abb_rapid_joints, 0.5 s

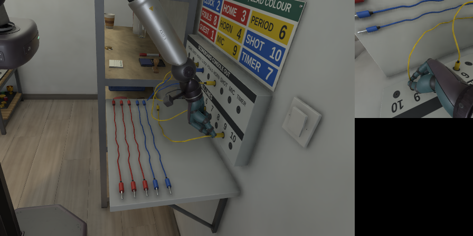R joints 16 70 6 74 -26 9 -114, 698 -176 149, 65 -57 -50, -9 60 -80, 0, tips 18 39 125, 16 54 126, 6 43 66, -9 40 59, -21 39 53. Torso joints 941. Base. Camera 350 -807 607, 28 81 -51, 96 -25 13
MoveAbsJ [16.5,69.8,6.2,73.6,-26.0,9.3,-114.2], vmax, fine, tool0;
g_MoveTo 0.0;
Set_thumb [18.3,38.7,124.7];
Set_index [16.4,54.4,126.2];
Set_middle [6.2,43.5,65.6];
Set_ring [-9.4,40.3,58.6];
Set_little [-21.0,39.4,52.9];
Set_torso [941.4];
Set_base [0.0,0.0,0.0];

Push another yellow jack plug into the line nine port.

MoveAbsJ [16.8,70.6,7.0,71.4,-26.1,9.9,-114.8], vmax, fine, tool0;
Set_thumb [16.8,56.0,117.7];
Set_index [19.2,34.9,118.3];
Set_middle [6.2,44.5,62.7];
Set_ring [-10.4,41.8,56.8];
Set_little [-20.9,40.1,52.2];
Set_base [0.1,0.0,0.0];
